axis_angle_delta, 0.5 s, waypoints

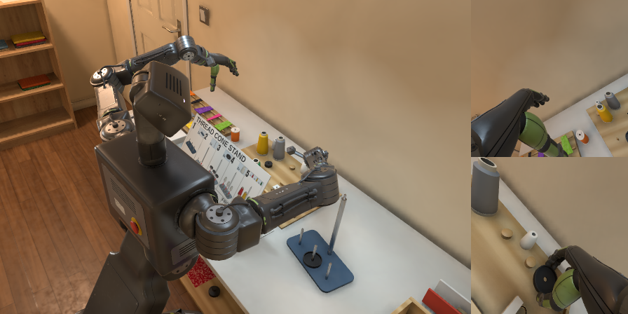R 667 -39 23, 0 0 -100, 98 20 0, 53, tips 15 12 124, 24 79 126, 6 80 125, -10 40 61, -21 40 55. L 543 372 330, 26 0 -96, -96 1 -26, 96, tips 15 12 123, 21 -106 124, 4 -106 125, -13 -107 122, -28 -104 102. Base. Camera -314 -666 1008, 53 59 -61, 76 -65 2

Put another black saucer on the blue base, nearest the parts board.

right position: 0.1 0.0 2.8; rotation: -0.60 0.76 0.25 0.1; gripper: 3.8; thumb: 0.0 1.3 -0.1; index: -0.1 -0.6 -0.1; middle: 0.0 -0.5 -0.1; ring: 0.0 0.1 -0.4; little: -0.1 0.2 -0.4
left position: 0.1 0.0 0.0; rotation: 0.99 -0.10 0.00 0.1
base: 0.0 0.0 0.0
